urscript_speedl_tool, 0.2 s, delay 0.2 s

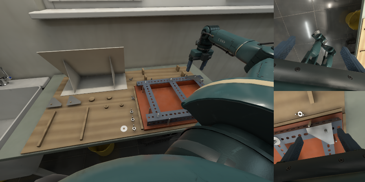R 366 355 587, 1 100 0, 99 -1 17, 83. L -441 198 -119, 0 100 1, 22 -1 98, 110. Base. Head -39 43. Camera 487, 0 68 73, 100 0 0

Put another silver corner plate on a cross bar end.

speedl(in_tool([0.000, 0.000, 0.000, 0.00, 0.00, 0.00]), a=5) # right
rq_move(63) # right
speedl(in_tool([0.000, 0.000, 0.000, 0.00, 0.00, 0.00]), a=5) # left
rq_move(0) # left
set_base([0.002, 0.014, 0.00])
set_head([0.00, 0.00])
